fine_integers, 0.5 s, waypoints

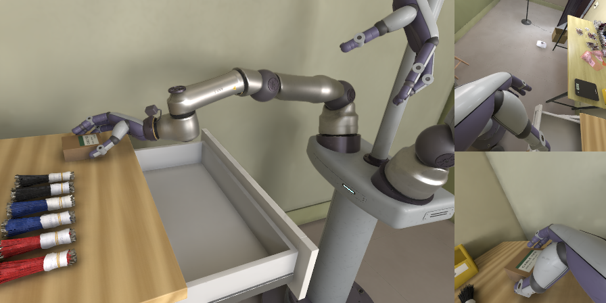R 874 -69 924, 87 28 -41, 40 -89 23, 81, tips 17 4 137, 27 99 138, 5 103 138, -16 97 134. L 360 271 1188, 70 -1 -72, 49 -72 49, 106, tips 17 12 136, 28 -115 137, 5 -116 138, -18 -116 134. Camera 775 694 1284, -31 -83 -46, -95 31 7
87441,-6890,92393,-25058,-7341,-16888,8077,1704,378,13737,2690,9941,13837,550,10270,13763,-1594,9722,13393,35989,27149,118807,24794,9929,9998,10560,1653,1208,13575,2840,-11489,13726,550,-11557,13784,-1765,-11606,13377

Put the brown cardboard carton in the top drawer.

84259,-6570,96159,-25533,-6910,-16372,5880,1703,1327,13751,2658,9250,13841,550,9322,13752,-1593,9368,13392,35990,27148,118808,24794,9929,9998,10560,1653,1207,13576,2840,-11489,13726,550,-11557,13784,-1765,-11606,13377
